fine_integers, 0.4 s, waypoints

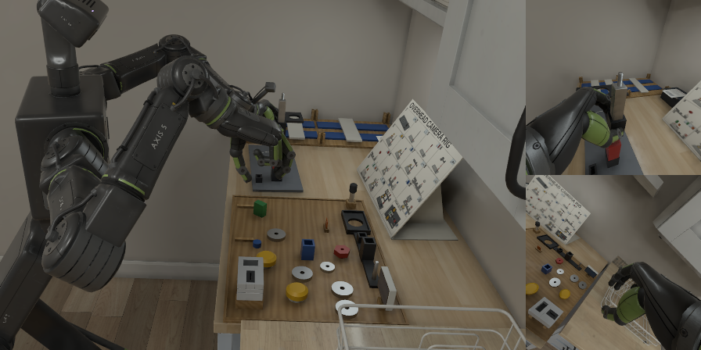R 368 -381 1252, 18 -2 -98, 98 -10 18, 40, tips 15 19 124, 24 74 125, 6 74 125, -10 40 66, -22 39 60. L 606 237 1079, 69 3 -72, -18 -96 -20, 25, tips 15 -26 124, 24 -67 126, 7 -65 126, -10 -43 55, -22 -42 51. Base. Camera 126 -1154 1667, 27 85 -46, 96 -27 5
36770,-38150,125219,22252,20175,1831,4016,1544,1919,12411,2352,7438,12539,638,7433,12539,-960,4013,6605,-2160,3898,5955,60641,23700,107926,-27795,3653,-11158,2520,1475,-2571,12426,2368,-6669,12581,668,-6513,12561,-1045,-4332,5548,-2205,-4216,5070,0,0,0

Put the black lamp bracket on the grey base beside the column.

36729,-38178,125226,22248,20169,1829,4022,1542,1927,12412,2403,7483,12540,638,7489,12539,-963,3999,6555,-2132,3911,5895,60627,23587,104869,-27696,3702,-11137,1009,1332,-5581,11405,2166,-4932,11979,582,-5026,11841,-1021,-4280,5561,-2146,-4146,5085,0,0,0
